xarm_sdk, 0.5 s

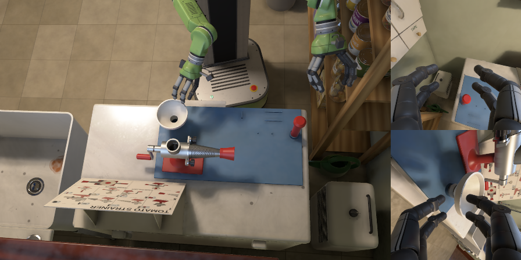R 449 -256 113, 53 -49 -69, 51 -46 72, 36, tips 18 -26 147, 18 26 147, -18 26 147, -18 -26 147. L 651 199 407, 82 0 -58, 0 -100 0, 64, tips 19 40 147, 18 -40 147, -18 -40 146, -18 40 147. Base. Camera 1088 -184 1424, -35 -3 -94, 17 98 -10
right.set_servo_cartesian([449.0, -256.5, 113.0, 133.8, 0.2, 47.6])
right.set_gripper_position(245)
right.move_thumb(18.4, -26.0, 146.7)
right.move_index(18.4, 26.4, 146.7)
right.move_middle(-18.4, 26.2, 146.9)
right.move_ring(-18.4, -26.2, 146.7)
left.set_servo_cartesian([650.7, 198.7, 406.9, 180.0, -54.9, 0.1])
left.set_gripper_position(432)
left.move_thumb(18.6, 39.9, 146.5)
left.move_index(18.4, -40.1, 146.6)
left.move_middle(-18.4, -40.0, 146.3)
left.move_ring(-18.4, 40.0, 146.5)
base.move(0.0, 0.0, 0.0)

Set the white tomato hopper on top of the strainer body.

right.set_servo_cartesian([467.7, -275.5, 87.9, 134.3, -0.3, 47.6])
right.set_gripper_position(244)
right.move_index(18.4, 26.6, 146.6)
right.move_middle(-18.4, 26.1, 146.9)
right.move_ring(-18.4, -26.5, 146.7)
left.set_servo_cartesian([650.9, 198.6, 406.8, 180.0, -54.9, 0.1])
left.set_gripper_position(431)
left.move_thumb(18.6, 40.5, 146.3)
left.move_index(18.4, -39.9, 146.5)
left.move_middle(-18.4, -39.7, 146.2)
left.move_ring(-18.4, 39.8, 146.5)
